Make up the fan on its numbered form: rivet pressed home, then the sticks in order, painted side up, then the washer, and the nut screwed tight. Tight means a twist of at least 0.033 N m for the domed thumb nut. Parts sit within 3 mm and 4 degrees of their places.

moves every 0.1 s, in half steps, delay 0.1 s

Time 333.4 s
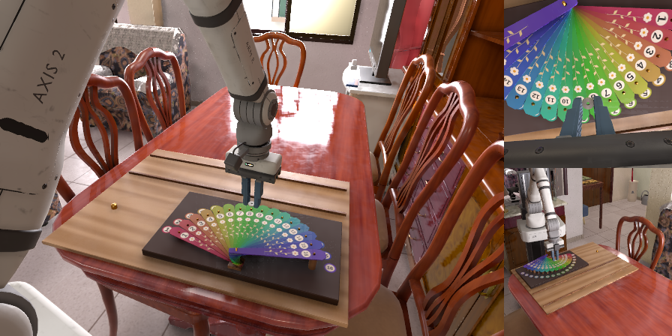C530 R503609385500600501407500538015e473479334

R474502395
R478508412
R484510437
R491508464
R497504485
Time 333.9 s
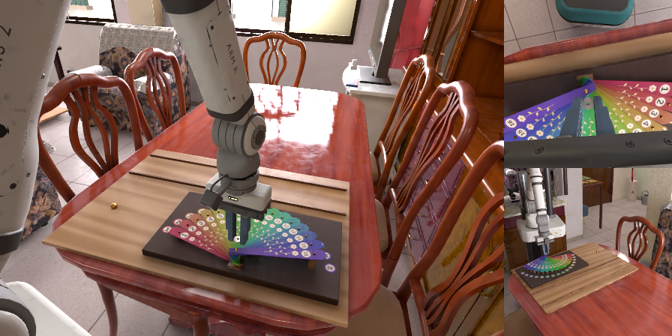C530 R497610360500600501407500538015e471471322

R499502496
hold
hold
R501504502
R500508500
R500510500
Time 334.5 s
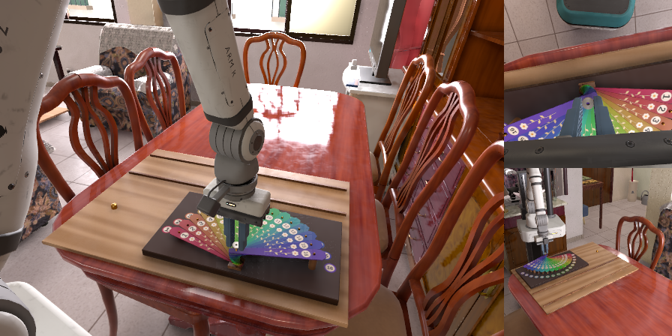C530 R496611358500600500407500538015e471471322

R500512500
R500514500
R500514500
R500508500
hold
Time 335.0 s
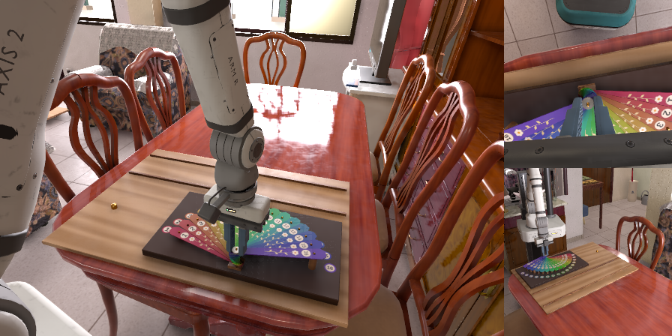C530 R496614358500600500407500538015e472473324

hold
R500504500
R500502500
hold
R502502499
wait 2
R500502500
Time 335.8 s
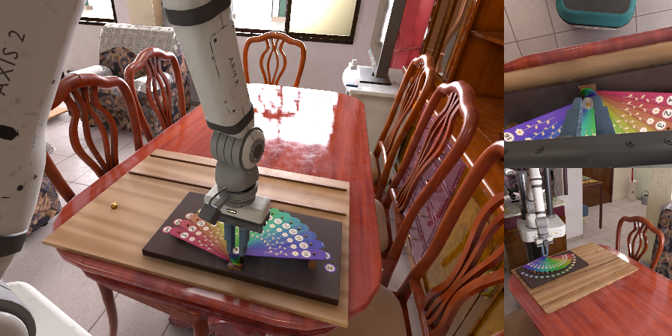C530 R497615358500600500407500538015e473473324

hold
R500502500
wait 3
R498502501500500500508
hold
hold
R500498500
R500496500
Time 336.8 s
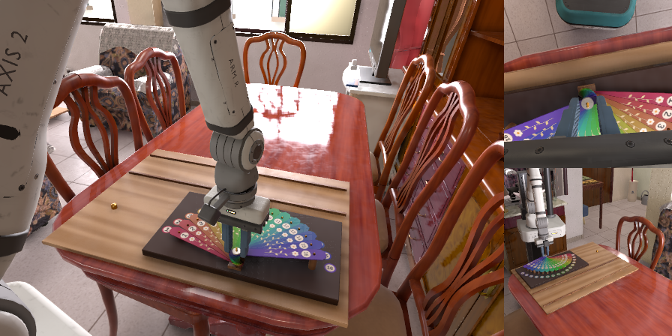C530 R496615358500600500407500538023e473473325

R500486500
R498474501
R486470508500494500503
R469472518500486500500
R442484533500472500500
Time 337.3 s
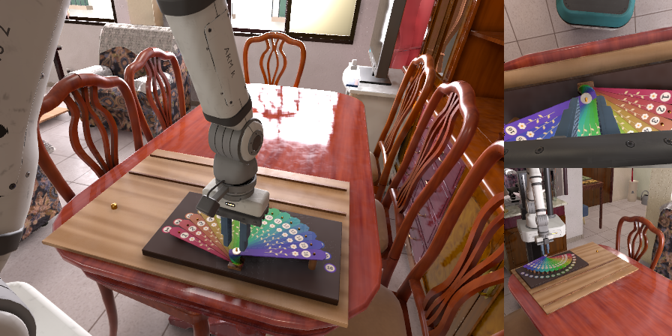C530 R495611359500600500407500536023e470471322

R418494548500460500500
R403500557500452500500
R395500563500450500500
R390500563501448502500
R390500563501446502500
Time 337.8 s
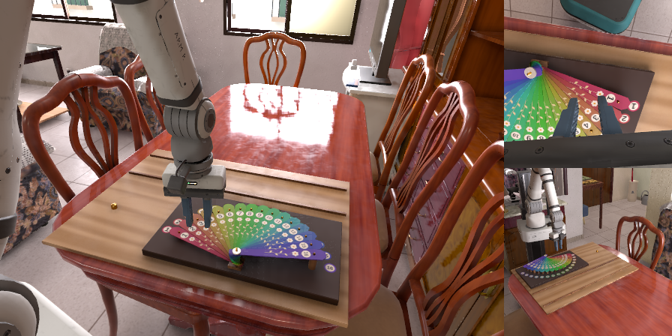C530 R474609372501600500400501501026e458470327

R390500563501446502500
R390500563498446501500
R390500563498446501500
R391502565501448502500
R391506565501448502500
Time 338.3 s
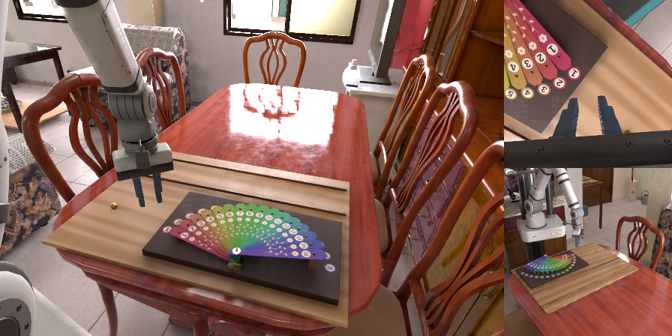C530 R444608389501600500412501452026e443474335

R393512561501448502500
R406526554501454502500
R426538545501464502500
R453536530500476500500
R476526515500488500500
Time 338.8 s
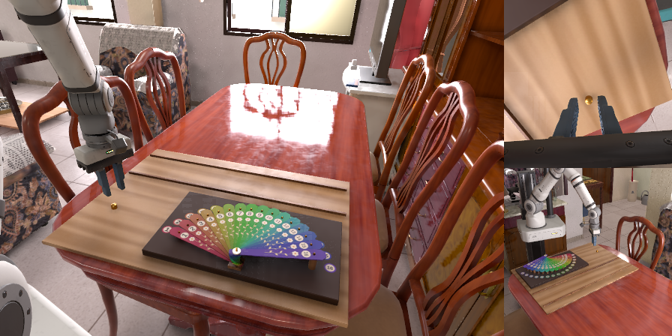C530 R419614404500600500440501420026e429483346

R491514504501496502500
hold
hold
hold
R501512502
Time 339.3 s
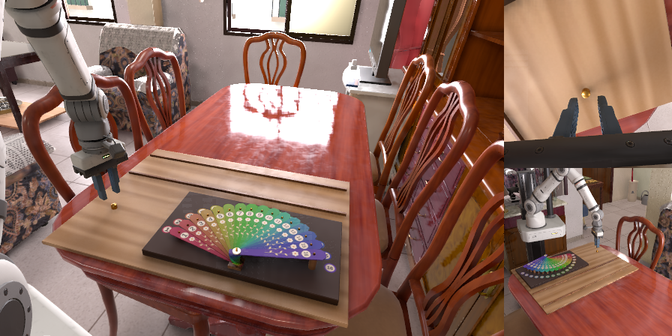C530 R415617406500600501445500417026e427486349

R501528504
R502536506
R501536504
R500530503
R500522500
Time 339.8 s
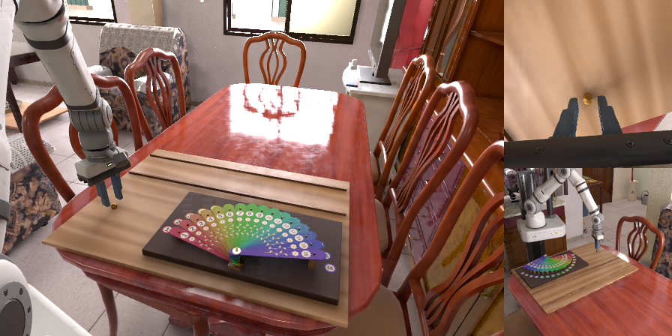C530 R416624407500600501444500417026e427491353

R500512500
R500506500500500500497
R500504500500500500496
hold
R500500500500500500497
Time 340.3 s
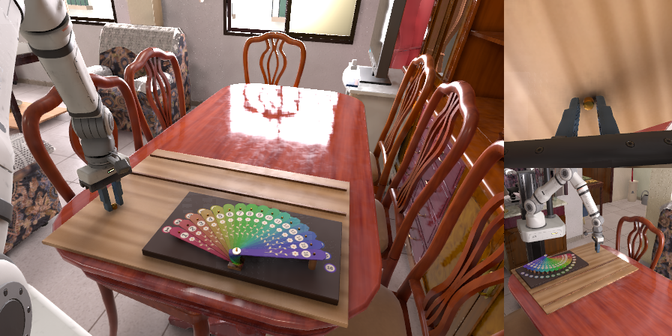C530 R416628407500600501444500417022e426493355

hold
R500500500500500500497
hold
R500500497500500500497
hold
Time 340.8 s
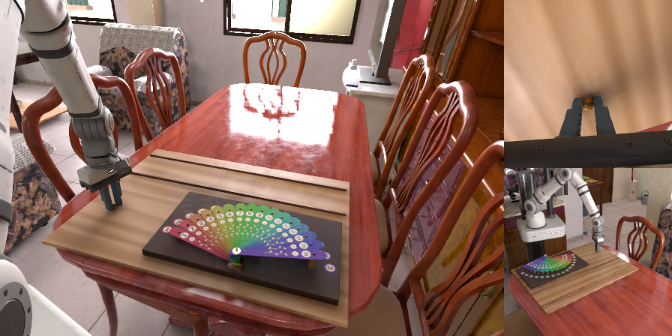C530 R416628407500600501444500417014e426493355

R500500500
R500496500
R500486500
R500472500
R502448499
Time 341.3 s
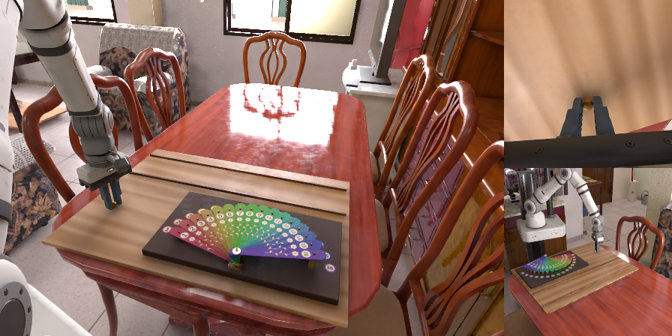C530 R416626407500600500444500417014e426492354

R505430496500496500500
R522428486500488500500
R544438475500480500500
R569460459500470500500
R590480446500460500500
